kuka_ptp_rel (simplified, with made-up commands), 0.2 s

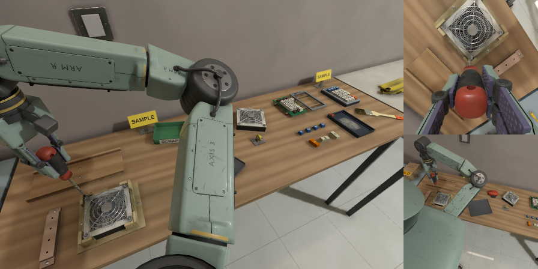R joints 31 107 -66 111 -64 105 -146, 584 191 209, 0 0 -100, -79 61 0, 31. Torso joints 607. Base. Head -20 44. Camera 233 -28 540, 68 -25 -70, -34 -94 0

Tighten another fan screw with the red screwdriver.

PTP_REL {A1 0.02, A2 0.00, A3 0.05, A4 0.08, A5 0.01, A6 0.02, A7 -0.11}
GRIP(21.5)
